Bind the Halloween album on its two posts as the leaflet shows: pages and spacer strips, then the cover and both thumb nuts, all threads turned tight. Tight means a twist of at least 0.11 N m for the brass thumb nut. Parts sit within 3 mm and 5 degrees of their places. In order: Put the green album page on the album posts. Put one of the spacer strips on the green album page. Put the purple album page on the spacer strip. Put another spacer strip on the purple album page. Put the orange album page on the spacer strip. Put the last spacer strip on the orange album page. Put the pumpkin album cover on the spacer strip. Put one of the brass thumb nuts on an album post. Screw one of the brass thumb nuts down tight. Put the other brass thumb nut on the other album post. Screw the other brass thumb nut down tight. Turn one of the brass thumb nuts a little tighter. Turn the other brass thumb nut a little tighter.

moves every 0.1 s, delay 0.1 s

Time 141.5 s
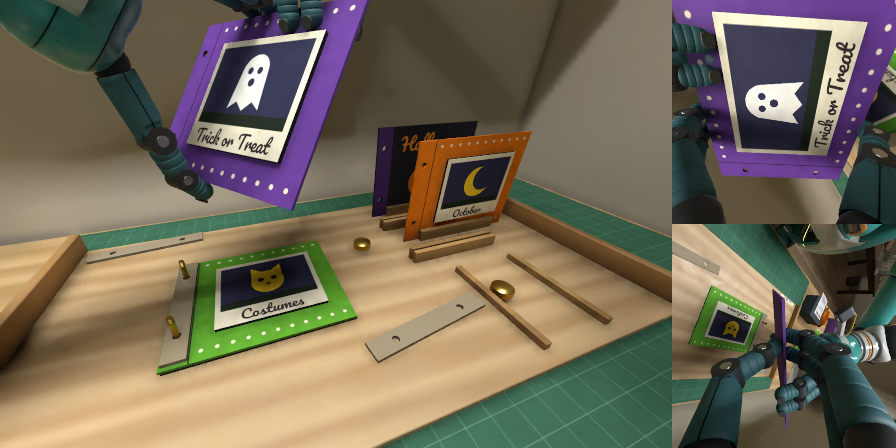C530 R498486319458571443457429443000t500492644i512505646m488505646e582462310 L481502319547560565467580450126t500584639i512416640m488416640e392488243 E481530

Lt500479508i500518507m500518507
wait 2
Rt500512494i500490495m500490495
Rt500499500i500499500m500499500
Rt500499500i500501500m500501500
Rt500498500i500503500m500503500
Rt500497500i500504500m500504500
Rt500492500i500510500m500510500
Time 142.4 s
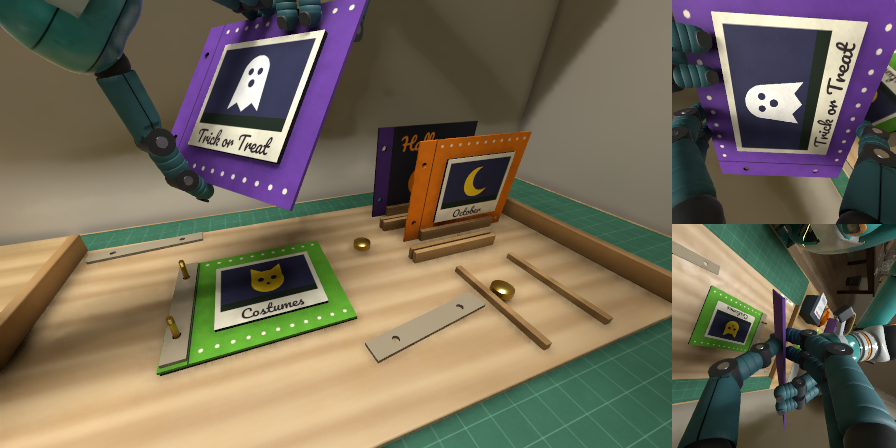C530 R498486319458571443458429443003t500488645i512508646m488507646e582462310 L481502319547560565467580450126t500585639i512416640m488416640e392488243 E481530

Rt500488500i500513500m500513500
hold
Rt500496500i500506500
hold
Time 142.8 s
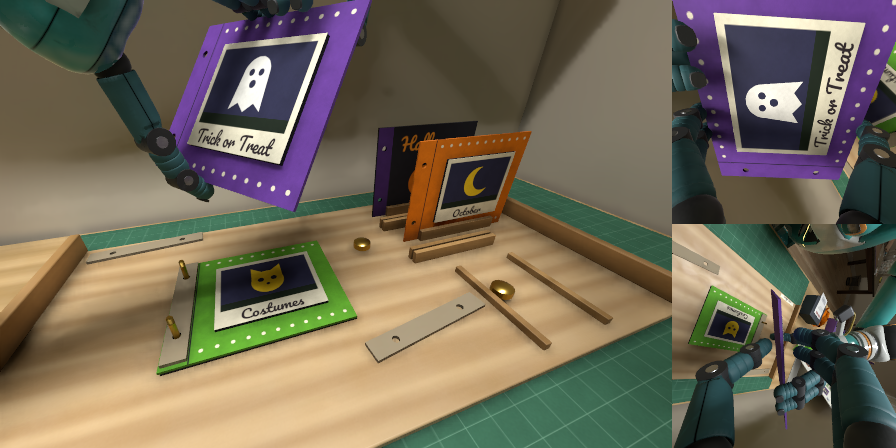C530 R498486319458571443458429443026t500477645i512520646m488519646e582462310 L481502319547560565467580450126t500585639i512416640m488416640e392488243 E481530

R502497503
R505491507
R509485512
R512481517m500501500
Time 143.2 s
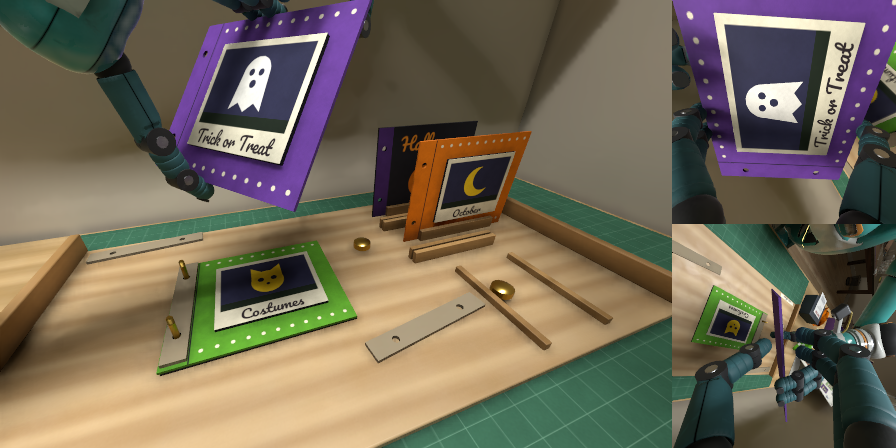C530 R500483322458571443458429443026t500478645i512521647m488520646e582461310 L481502319547560565467580450126t500585639i512416640m488416640e392488243 E481530

R521484520 L501503500497499500500
R533495521 L502509500492496499500
R542505522 L504516500487493499500
R547511522 L505521499482490499500
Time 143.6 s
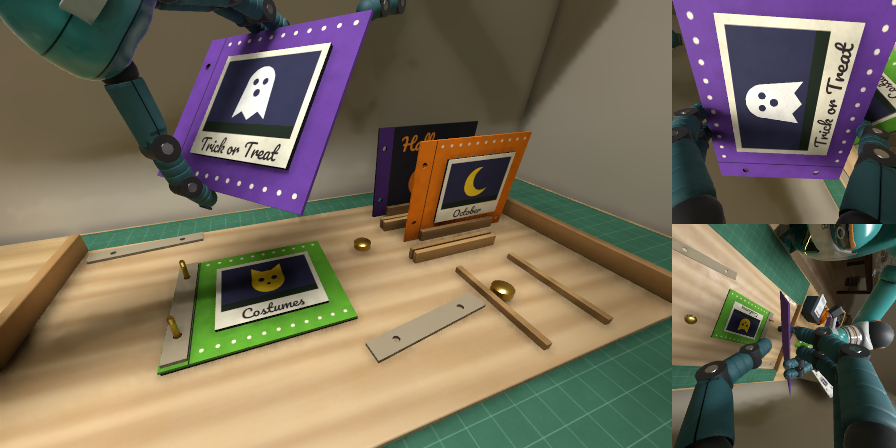C530 R514479331457571443458429443026t500478645i512521647m488521646e586458309 L482506319544567560471574439126t500585639i512416640m488416640e395488246 E481530

R548513521 L505523499480488499500
R547514520e516499495 L505524499480487500500
R547515520e513496496 L505524499481487501500
R547514520e508495497 L505524499482486502500
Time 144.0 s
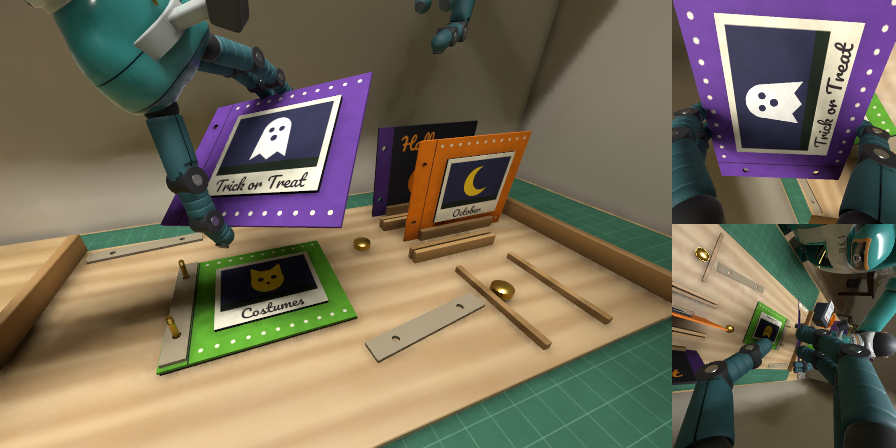C530 R535485339457570443458429444026t500478645i512521647m488521646e593458307 L483517318534582545485552416126t500585639i512416640m488416640e403489253 E481530

R543512518e503492498 L505523499482485503500
R535510515e498486499 L506523499482485503500
R523507510e496487501 L506525499483485504500
R510503505 L505525500484484505500
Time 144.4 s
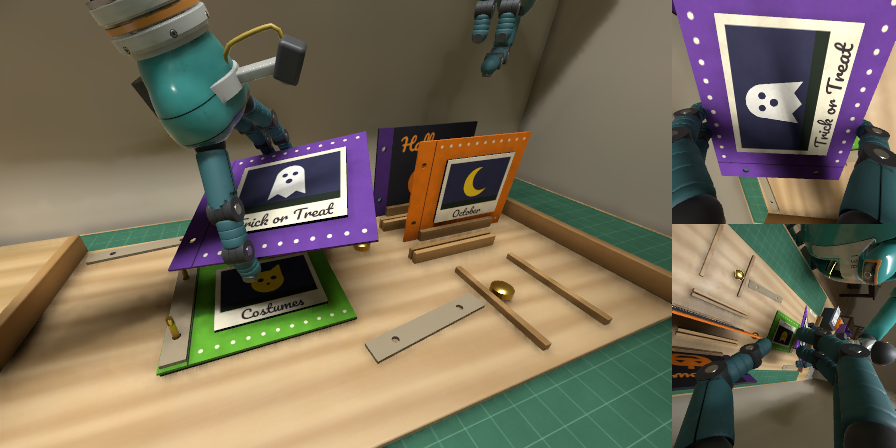C530 R551490346457570443458429444026t500478645i512521647m488521646e593454307 L485528317521594527504527404126t500585639i512416640m488416640e413490260 E481530

L505525500484484505500
L506524500485484506500
L505522499487485506500
L504518499490487506500
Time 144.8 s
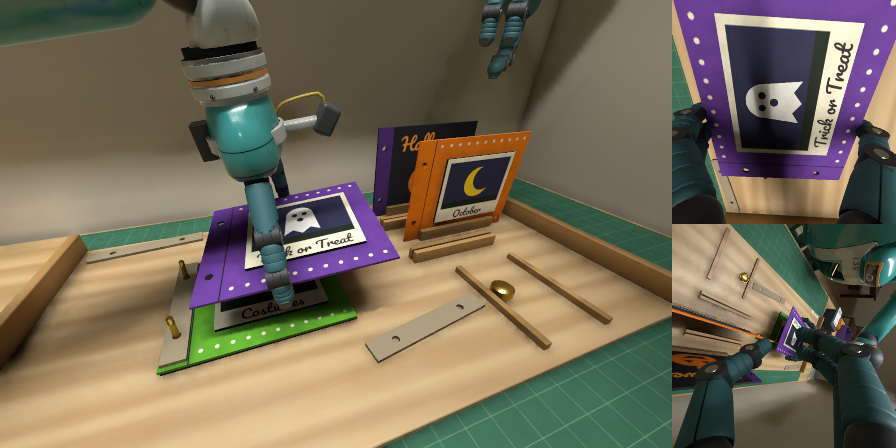C530 R551490346458571443458429443026t500478645i512521647m488521646e593453307 L488539317509599509527506404126t500585639i512416640m488416640e425491265 E481530

L503512500494492504500
L502505500497497502500
Le502504500
hold
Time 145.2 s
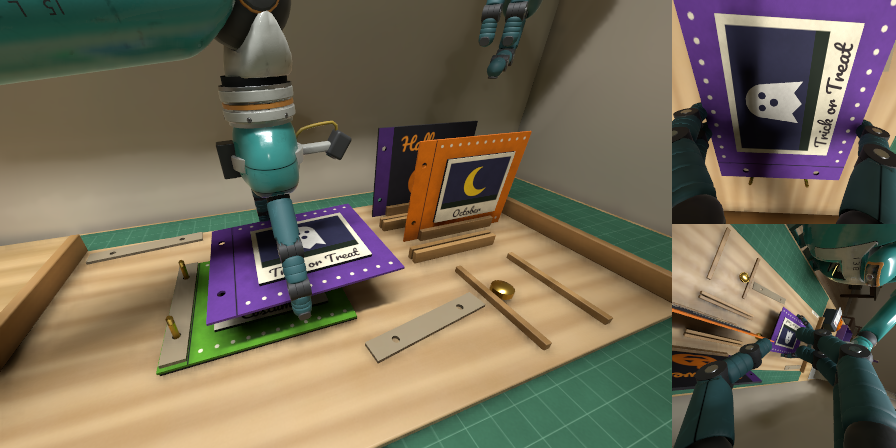C530 R551490346458571443458429443026t500478645i512521647m488521646e593454307 L488542316504600503534501406126t500585639i512416640m488416640e429491266 E481530

hold
hold
hold
hold
hold
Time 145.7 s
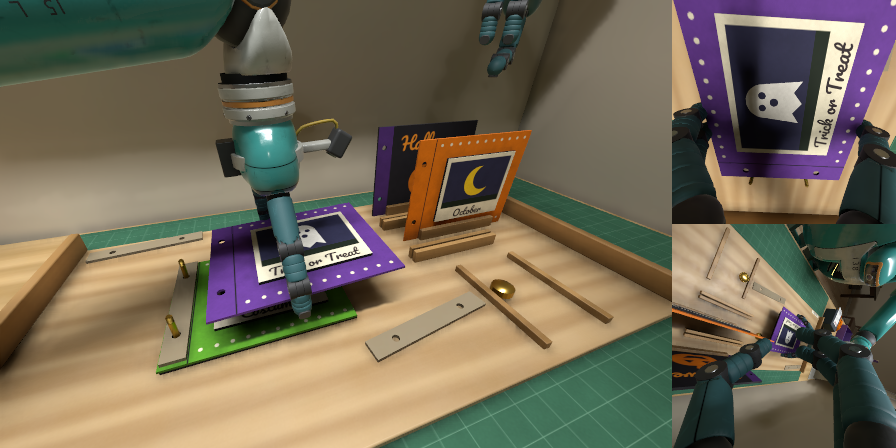C530 R551490346458571443458429443026t500478645i512521647m488521646e593453307 L488542316504600503533502406126t500585639i512416640m488416640e429492266 E481530

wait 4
L500500501
hold
hold
hold
L491500496
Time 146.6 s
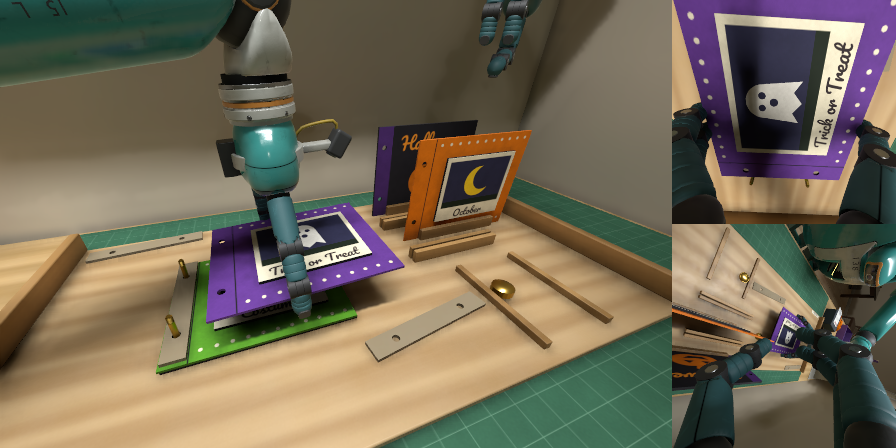C530 R551490346458571443458429443026t500478645i512521647m488521646e593453307 L488542317504600503533501406126t500585639i512416640m488416640e429491266 E481530

L481501493500499499500
L475502492
L477502493
L484504495
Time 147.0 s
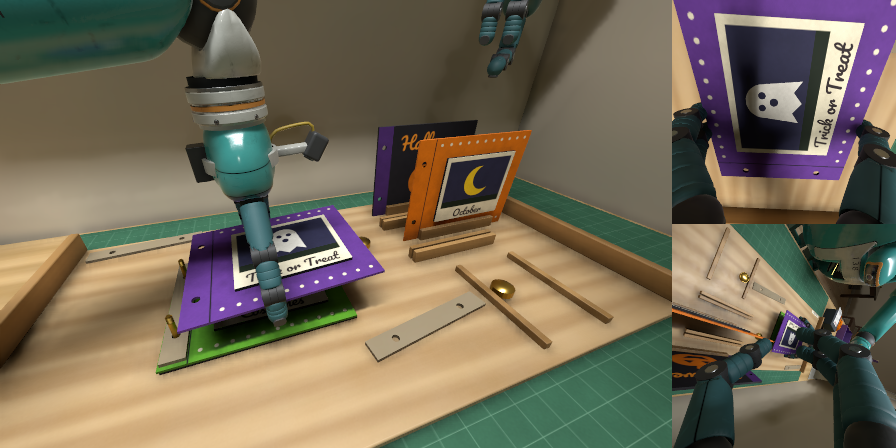C530 R551490346458571443458429443026t500478645i512521647m488521646e593453307 L480542314505600503534501406126t500585639i512416640m488416640e420493263 E481530

L492506497
L496504499
hold
hold
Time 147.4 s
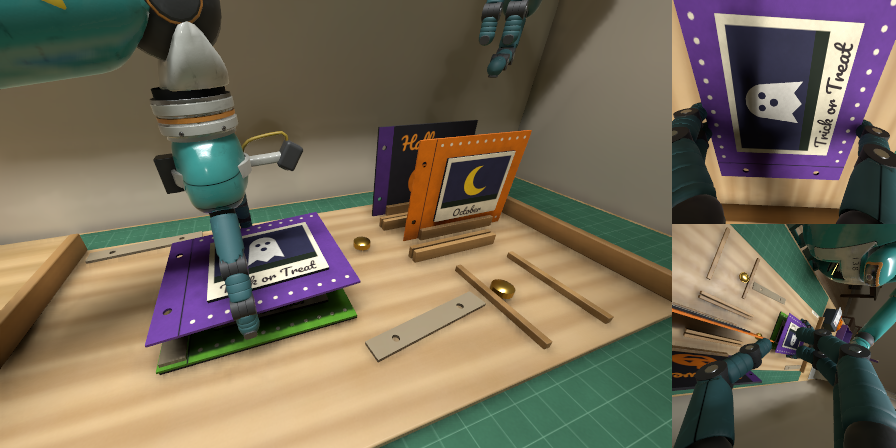C530 R551490346458571443458429443026t500478645i512521647m488521646e593453307 L476544313505600503534501406126t500585639i512416640m488416640e418493261 E481530

hold
L501502500
L501503500499501500500
L500504500
L500504500
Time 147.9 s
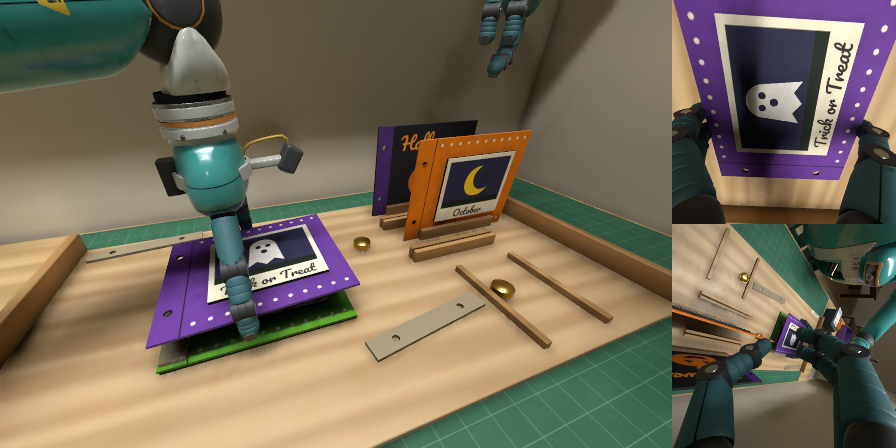C530 R551490346458571443458429443026t500478645i512521647m488521646e593453307 L477545313505600502534500406126t500585639i512416640m488416640e419494261 E481530

L500505500
L500505500
hold
hold
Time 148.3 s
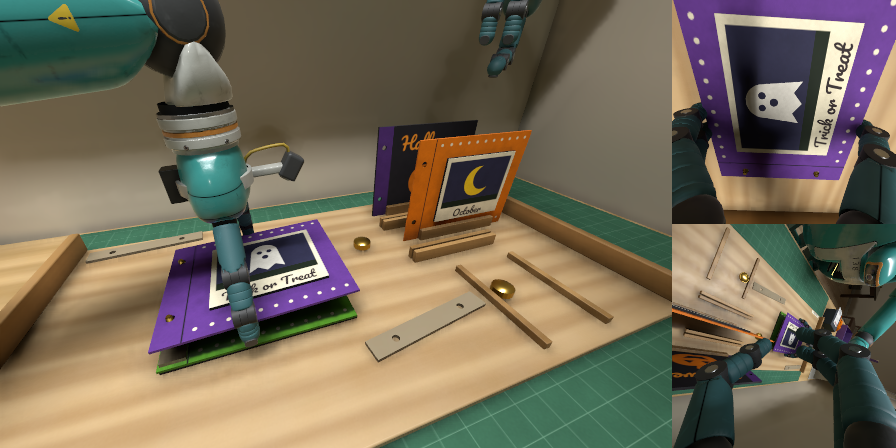C530 R551490346458571443458429443026t500478645i512521647m488521646e593453307 L477547313505600502533500406126t500584639i512416640m488416640e419494261 E481530

hold
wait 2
L500502501
L500505501
L500507500501499499500
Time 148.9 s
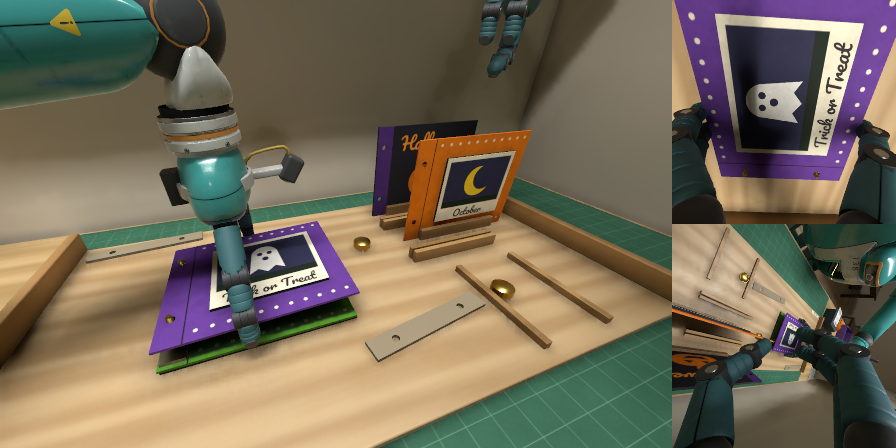C530 R551490346458571443458429443026t500478645i512521647m488521646e593453307 L477548313505600502534500406126t500585639i512416640m488416640e419495261 E481530

L499507500
L499506500
L500506500
hold
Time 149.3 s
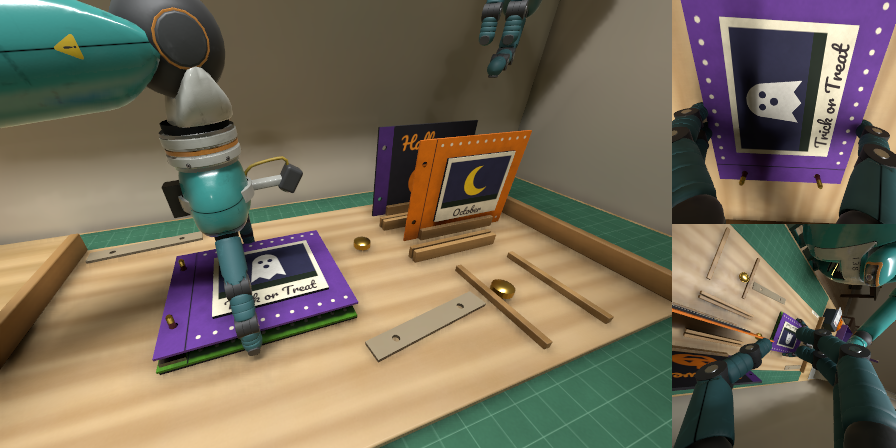C530 R551490346458571443458429443026t500478645i512521647m488521646e593453307 L476551313506600503534501406126t500584639i512416640m488416640e419496260 E481530

hold
hold
Lt500490505i500509504m500509504
Lt500501500i500500501m500500501
Lt500501499i500498499m500498499
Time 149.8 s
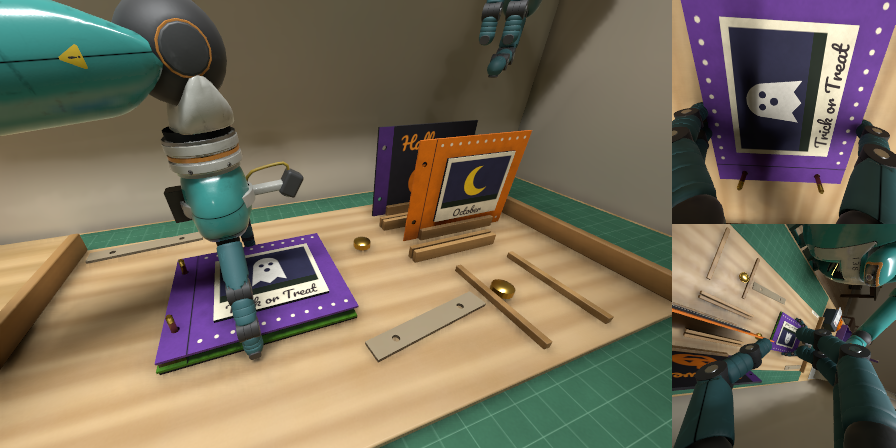C530 R551490346458571443458429443026t500478645i512521647m488521646e593453307 L476551313506600503534501406126t500585639i512416640m488416640e419496260 E481530

Lt500502498i500497498m500497498
Lt500503498i500496497m500497497
Lt500505496i500495496m500495496
Lt500505496i500495496
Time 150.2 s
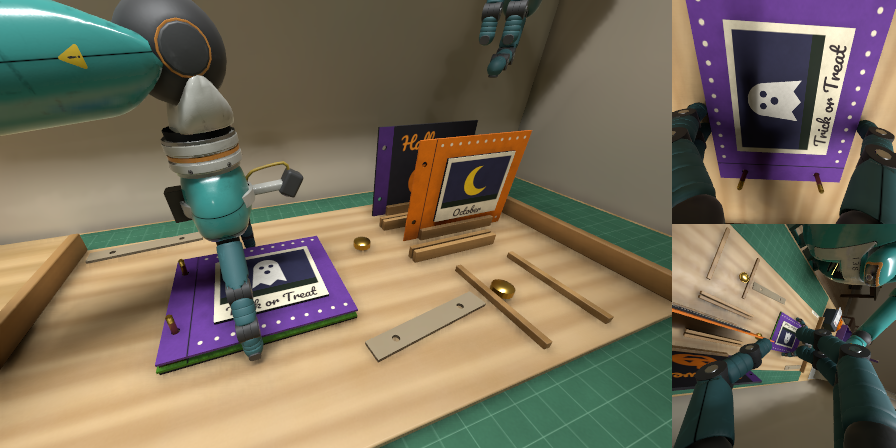C530 R551490346458571443458429443026t500478645i512521647m488521646e593453307 L476551313506600503534501406126t500589637i512412638m488412637e419496260 E481530

Lt500504497m500496497
Li500497499
Li500498499m500498499
L500492500
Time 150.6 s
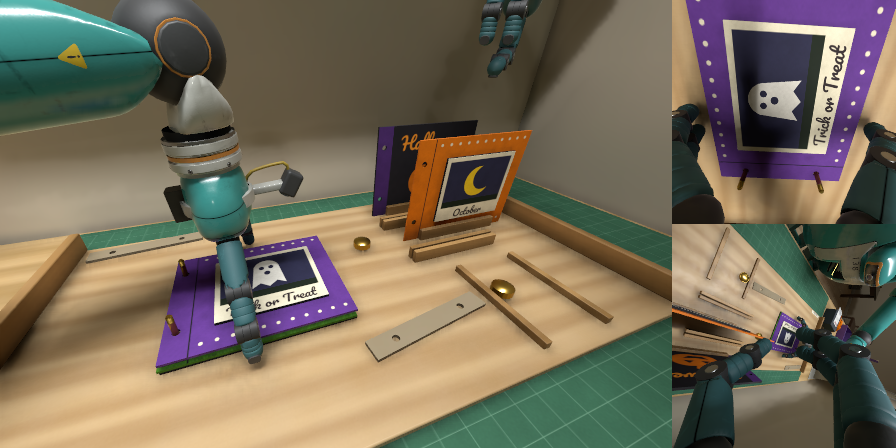C530 R551490346458571443458429443026t500478645i512521647m488521646e593453307 L476551313506600503534501406126t500593633i512407634m488408635e419496260 E481530

L500479500t500501500
L500469500e499488504
L500466500e499487505
L500474500e499489504
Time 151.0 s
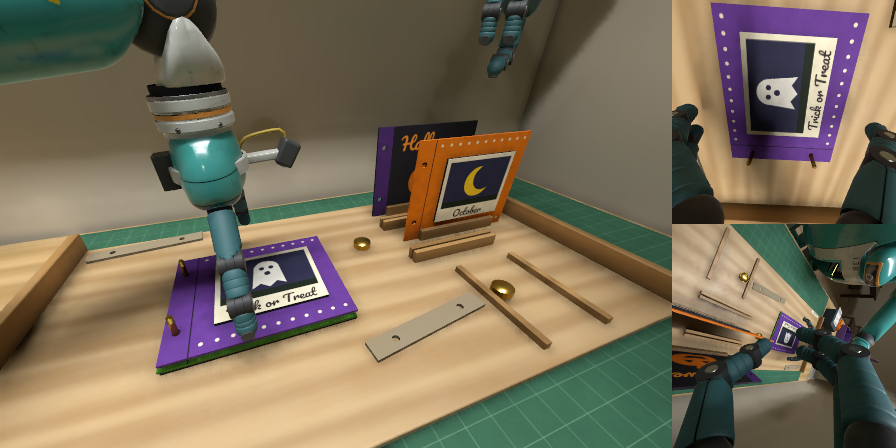C530 R551490346458571443458429443026t500478645i512521647m488521646e593453307 L476540313506600503534501406126t500594633i512407634m488407634e418492262 E481530

L500488501
hold
hold
hold
Lt500499501i500501501m500501501
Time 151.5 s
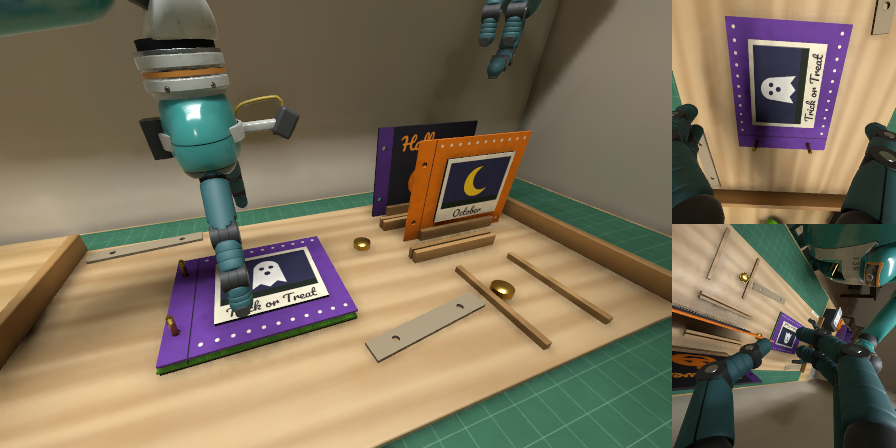C530 R551490346458571443458429443026t500478645i512521647m488521646e593453307 L476537313506600503534501406126t500594633i512407634m488407634e418490262 E481530

Lt500494504i500505504m500505504
Lt500488509i500512509m500512509
Lt500484511i500516511m500516511
Lt500486509i500515509m500515509
hold
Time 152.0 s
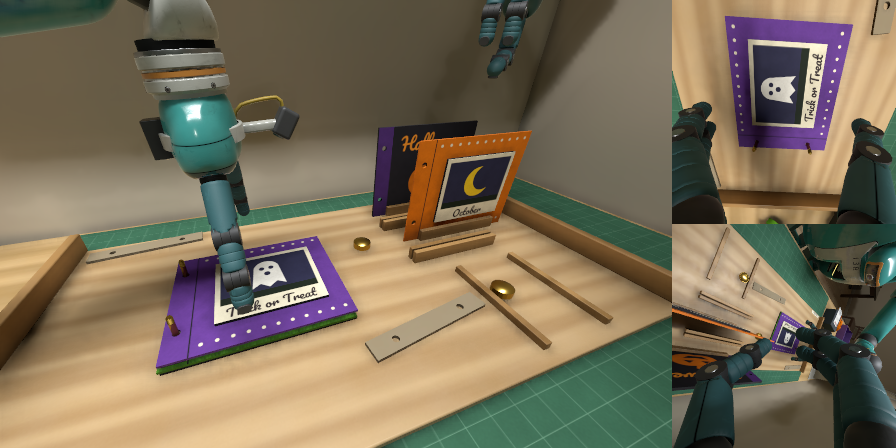C530 R551490346458571443458429443026t500478645i512521647m488521646e593453307 L476537313506600503534501406126t500579644i512421644m488421644e418490262 E481530

hold
hold
hold
L505500499t500492499i500509500m500509500
L511501497500499500500t500488499i500512500m500512500
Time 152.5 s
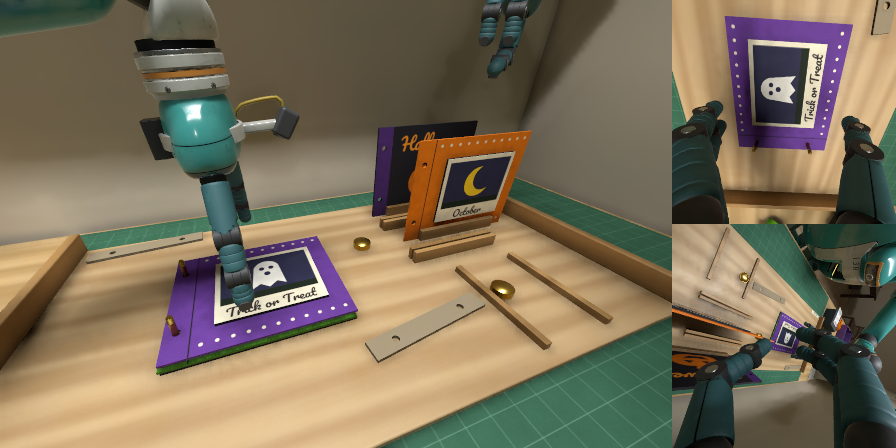C530 R551490346458571443458429443026t500478645i512521647m488521646e593453307 L477537313506600503534501406126t500575646i512426647m488426647e418490262 E481530

L517501496500499501500t500490499i500511499m500511499
L520501496500499501500t500492500i500511500m500511500
L521500496500499501500t500493500i500512500m500512500
L521500496499498501500t500493500i500512500m500512500
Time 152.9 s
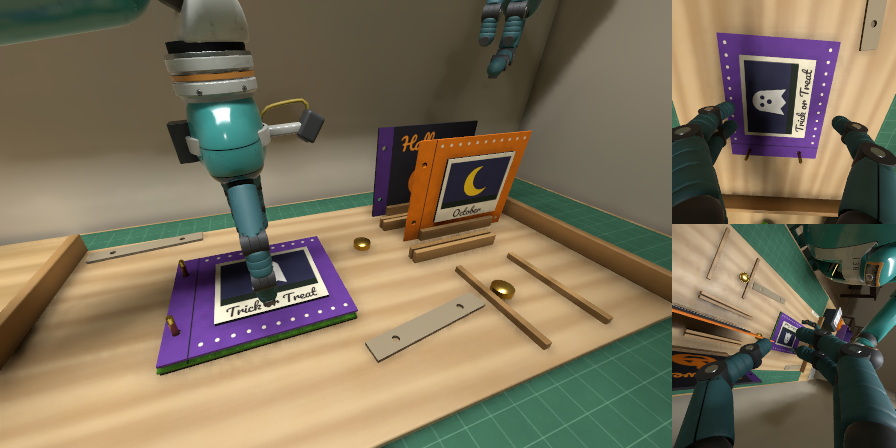C530 R551490346458571443458429443026t500478645i512521647m488521646e593453307 L484537311505600503536501407102t500561646i512442647m488442647e424491265 E481530

L521501496t500494500i500512500m500512500
L521502495500499500500t500493500i500512495m500512495
L521501496500499500500t500493500i500512490m500512490
L521500496500498501500t500491500i500513485m500513485
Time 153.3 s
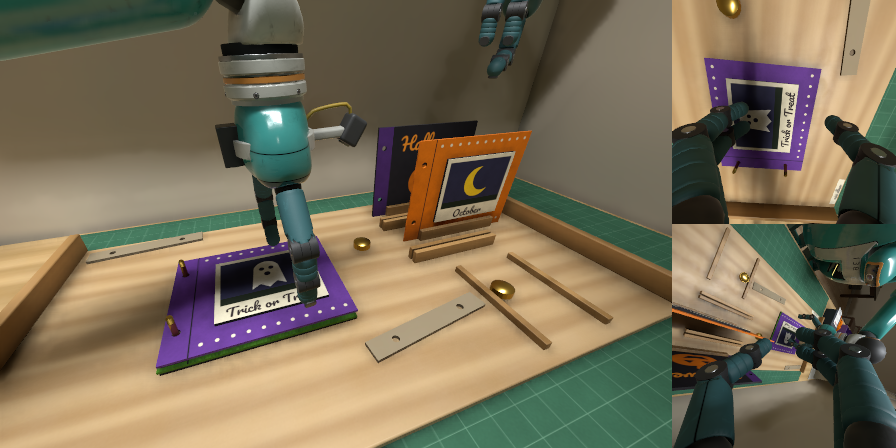C530 R551490346458571443458429443026t500478645i512521647m488521646e593453307 L494538309504600502538501407077t500553646i512458644m488458644e431491267 E481530

L521501496499498501500t500491497i500511489m500511489
L521501495t500490493i500510494m500510494
L521501495500499500500t500491489i500503498m500503498e518503502
L521501496500498501500t500488486i500504499m500504499e519503502
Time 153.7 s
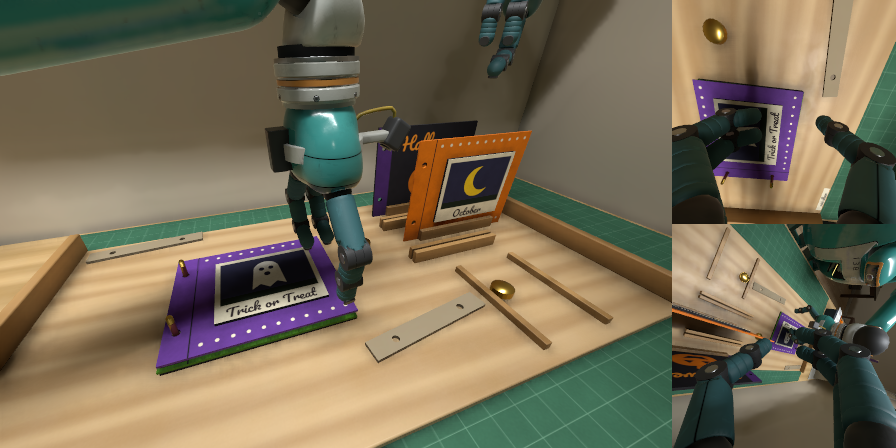C530 R551490346458571443458429443026t500478645i512521647m488521646e593453307 L503538307503600501540500408051t500541641i512472631m488472631e439491269 E481530

L521501496t500490490
L521501496500499501500t500492495
L521500496500499500500t500499502
L521501495500498500500t500500503i500505498m500505498
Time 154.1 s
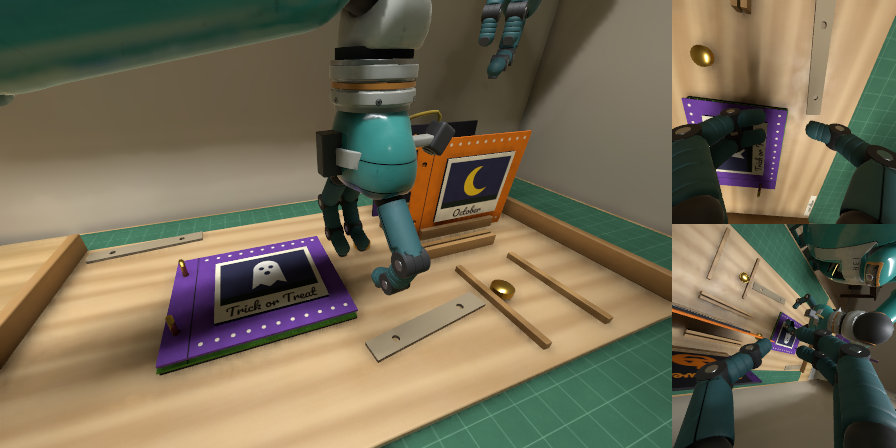C530 R551490346458571443458429443026t500478645i512521647m488521646e593453307 L512538306501600501542500409037t500529629i512474631m488474631e447491270 E481530

L521501495t500499499i500501500m500501500
L521501496499499501500t500496498
L522501496499499501500i500498501m500498501
L521501496500498500500
